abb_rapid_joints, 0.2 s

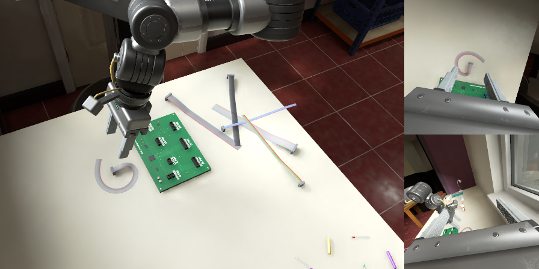R joints 103 24 -74 132 -47 -50 -42, 496 55 345, 66 75 -7, 74 -67 -6, 110. L joints 118 54 -107 112 -72 11 -68, 528 328 118, 24 -19 -95, -62 -78 0, 60. Torso joints 549. Camera 888 606 745, -58 -15 -80, -38 92 10
T_ROB_R: MoveAbsJ [103.2,23.9,-74.0,132.5,-47.1,-50.1,-41.7], vmax, fine, tool0;
T_ROB_R: g_MoveTo 110.0;
T_ROB_L: MoveAbsJ [117.5,54.2,-106.8,112.3,-72.2,10.7,-68.4], vmax, fine, tool0;
T_ROB_L: g_MoveTo 60.2;
Set_torso [549.2];

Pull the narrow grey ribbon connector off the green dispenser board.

Stop;
